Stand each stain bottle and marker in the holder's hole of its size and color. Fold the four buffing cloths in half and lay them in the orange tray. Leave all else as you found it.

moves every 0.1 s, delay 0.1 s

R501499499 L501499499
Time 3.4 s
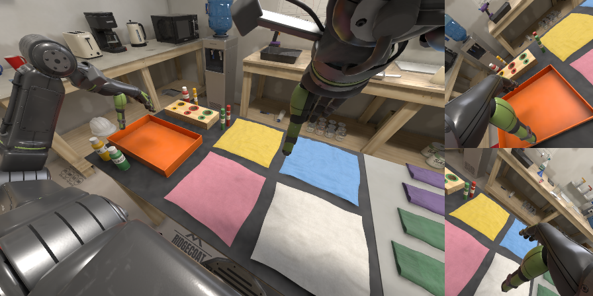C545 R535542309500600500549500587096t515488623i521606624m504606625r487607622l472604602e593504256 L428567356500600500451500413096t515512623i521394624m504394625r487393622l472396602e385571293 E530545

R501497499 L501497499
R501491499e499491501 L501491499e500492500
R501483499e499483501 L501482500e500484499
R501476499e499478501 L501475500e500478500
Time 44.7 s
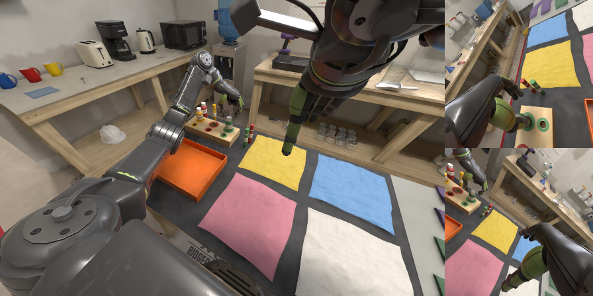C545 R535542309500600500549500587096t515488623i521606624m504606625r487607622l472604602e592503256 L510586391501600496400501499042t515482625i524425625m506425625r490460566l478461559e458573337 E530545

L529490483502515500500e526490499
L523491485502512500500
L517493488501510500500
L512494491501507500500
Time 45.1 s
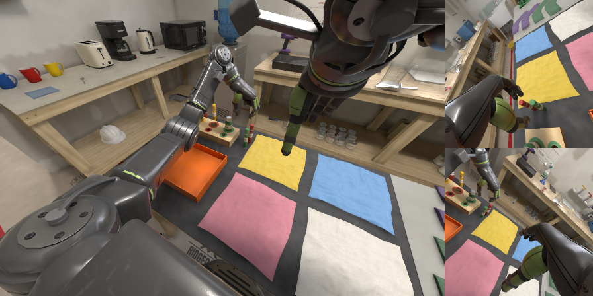C545 R534542309500600500549500587096t515488623i521606624m504606625r487607622l472604602e591503256 L522582384500600499403500523042t515482625i524425625m506425625r490460566l478461559e469569337 E530545

L507496494501504500500
hold
hold
L500499499
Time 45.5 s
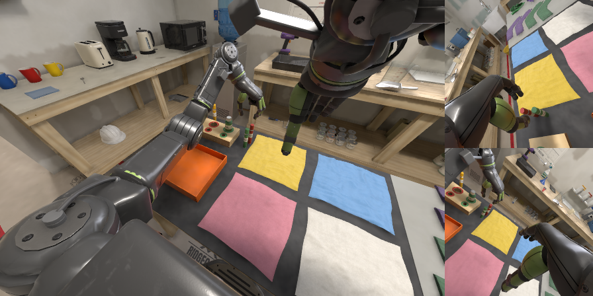C545 R534542309500600500549500587096t515488623i521606624m504606625r487607622l472604602e592503256 L526581382500600500405500530042t515482625i524425625m506425625r490460566l478461559e471567337 E530545

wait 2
L500502498
L500507498
L500513499
L500516499
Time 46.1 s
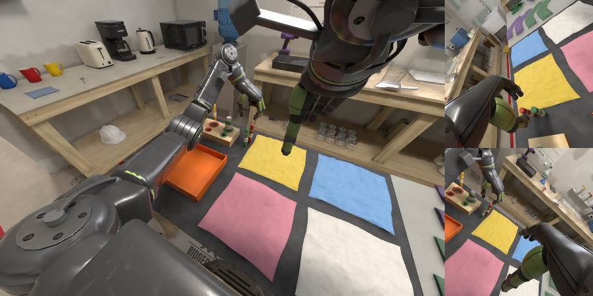C545 R534542309500600500549500587096t515488623i521606624m504606625r487607622l472604602e591503256 L526582382500600500404500530042t515482625i524425625m506425625r490460566l478461559e471568337 E530545

L500519499
L500519499
L500514499
L500508498500499501500
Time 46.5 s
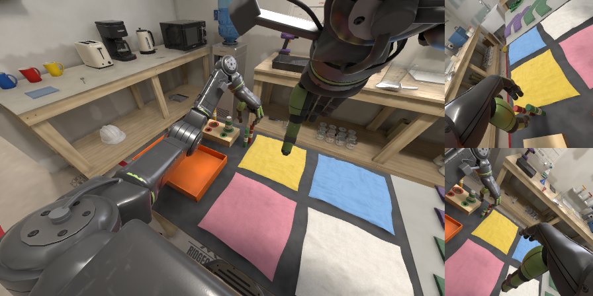C545 R534542309500600500549500587096t515488623i521606624m504606625r487607622l472604602e592503256 L526591383500600500404500530042t515482625i524425625m506425625r490460566l478461559e470573335 E530545

L500504498
L500500498500500500500
hold
hold
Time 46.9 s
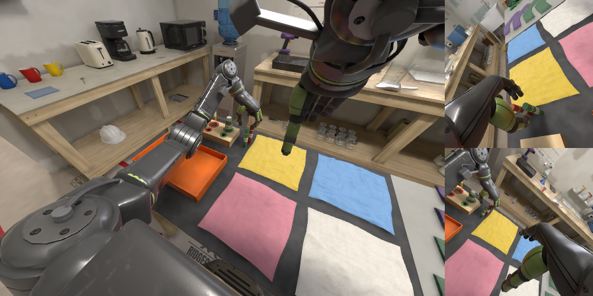C545 R534542309500600500549500587096t515488623i521606624m504606625r487607622l472604602e592503256 L526593382500600500404500529042t515482625i524425625m506425625r490460566l478461559e470575335 E530545

L501501499
L501503499
L501505498
L502507497
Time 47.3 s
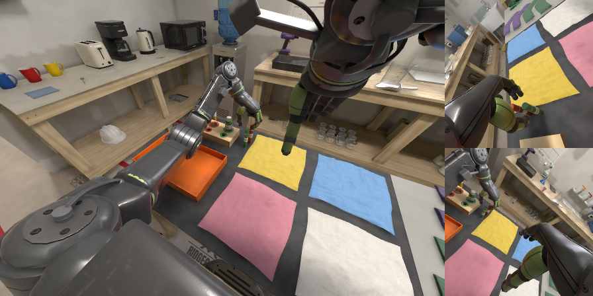C545 R534542309500600500549500587096t515488623i521606624m504606625r487607622l472604602e592503256 L526595383500600500404500529042t515482625i524425625m506425625r490460566l478461559e470575335 E530545

L502511498
L501514498
L500513498
L500510499
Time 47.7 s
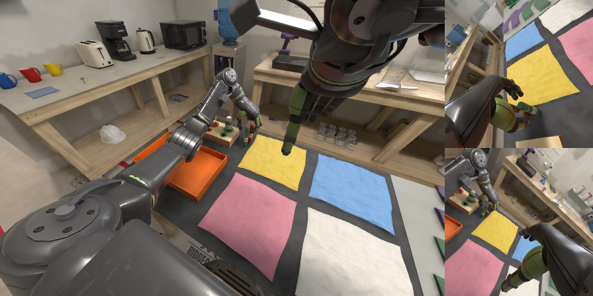C545 R534542309500600500549500587096t515488623i521606624m504606625r487607622l472604602e592503256 L526600382500600500404500529042t515482625i524425625m506425625r490460566l478461559e469578334 E530545

L500506499
L501503498
L501501498
hold
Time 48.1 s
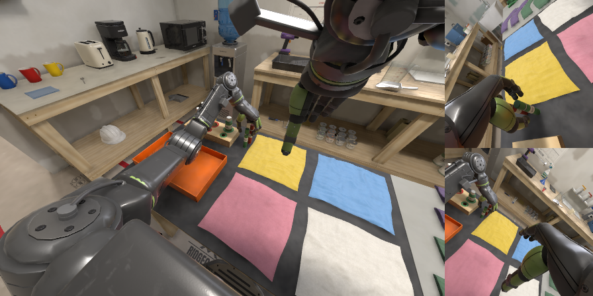C545 R534542309500600500549500587096t515488623i521606624m504606625r487607622l472604602e592503256 L526603382500600500404500529042t515482625i524425625m506425625r490460566l478461559e469580333 E530545

hold
Lt500494500i500505500m500505500
hold
Li500505500m500505500
Lt500495500i500505500m500505500
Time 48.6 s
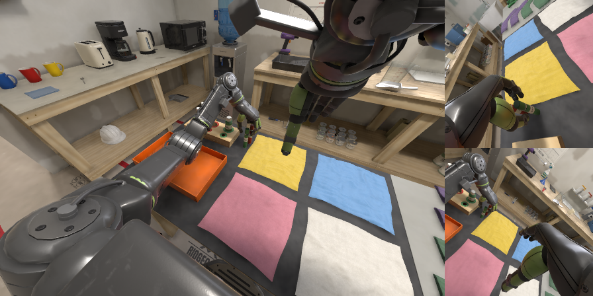C545 R534542309500600500549500587096t515488623i521606624m504606625r487607622l472604602e592503256 L526603382500600500404500529033t515477625i524429625m506429625r490460566l478461559e469580333 E530545

Lt500495500i500505500m500505500
Lt500495500i500505500m500505500
Lt500495500i500505500m500505500
Lt500495500i500505500m500505500
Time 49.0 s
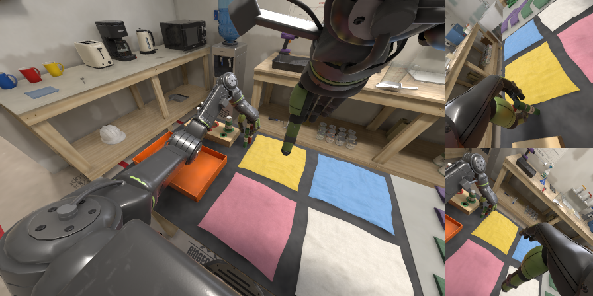C545 R534542309500600500549500587096t515488623i521606624m504606625r487607622l472604602e592503256 L526603382500600500404500529022t515472625i524435625m506435625r490460566l478461559e469580333 E530545

Lt500495500i500505500m500505500
Lt500495500i500505500m500505500
Lt500494500i500505500m500505500
Lt500499500m500501500
